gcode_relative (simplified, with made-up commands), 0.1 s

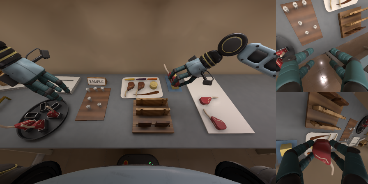R 459 -189 201, 10 53 -84, -27 83 49, 37, tips 19 -27 131, 19 26 130, -19 30 131, -19 -27 131. L 336 299 257, -5 -32 -95, -32 -89 32, 42, tips 19 29 131, 19 -29 131, -19 -29 131, -19 29 131. Base. Head 0 52. Camera 128 1 530, 62 0 -79, 0 -100 0

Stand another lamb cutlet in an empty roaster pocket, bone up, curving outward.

T1 G91 G1 X-6.7 Y19.1 Z4.8 A1.5 B-6.4 C6.5 S22.5
T2 G91 G1 X6.8 Y-28.5 Z8.9 A-1.6 B1.1 C0.9 S41.4
